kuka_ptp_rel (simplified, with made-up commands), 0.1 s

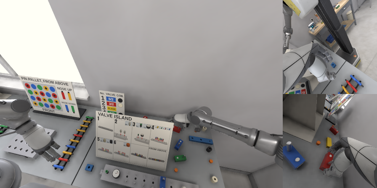R joints 46 45 -72 91 80 -37 -30, 605 -145 32, 0 -1 -100, 26 97 0, 59, tips 12 12 134, 26 87 136, 7 88 135, -11 43 69. L joints 58 111 -98 129 130 -52 -112, 257 463 202, 0 0 -100, 36 93 0, 45, tips 14 -20 134, 26 -81 136, 6 -81 135, -11 -44 71. Torso joints 914. Base. Head 11 43. Camera 136 17 768, 72 13 -69, 18 -98 0

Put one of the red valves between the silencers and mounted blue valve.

R: PTP_REL {A1 0.08, A2 0.47, A3 0.11, A4 0.79, A5 -0.22, A6 -0.20, A7 0.55}
R: GRIP(44.2)
R: SET_index({index_x -0.2, index_y -2.5, index_z 0.2})
R: SET_middle({middle_x 0.1, middle_y -2.7, middle_z -0.2})
R: SET_ring({ring_x 0.0, ring_y 0.0, ring_z -1.4})
